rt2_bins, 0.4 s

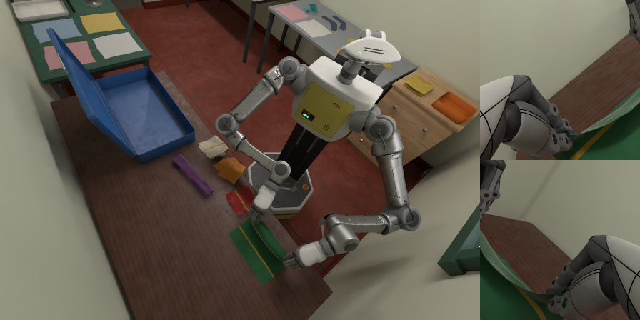R 646 69 891, 40 5 -91, 91 11 41, 0, tips 17 40 135, 26 54 136, 7 53 136, -11 45 64. L 690 261 891, 37 -19 -91, -81 41 -41, 0, tips 17 -42 136, 26 -53 135, 7 -53 136, -12 -47 60. Base. Camera 975 99 1776, -48 -25 -84, -64 76 14

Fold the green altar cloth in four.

0 139 124 124 126 150 125 255 128 128 128 128 128 128 128 128 128 128 128 128 140 124 123 138 147 130 255 128 128 128 128 128 128 128 128 128 128 128 128 128 128 128
